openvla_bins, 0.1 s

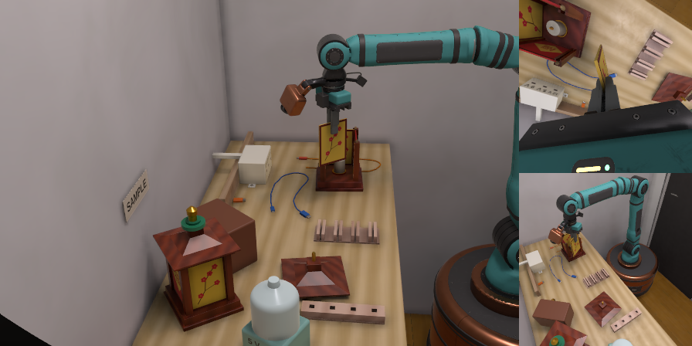R 210 -126 1673, 5 89 45, 46 38 -80, 3. Camera 1723, -5 -89 -46

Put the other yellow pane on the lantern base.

131 118 134 129 140 134 0
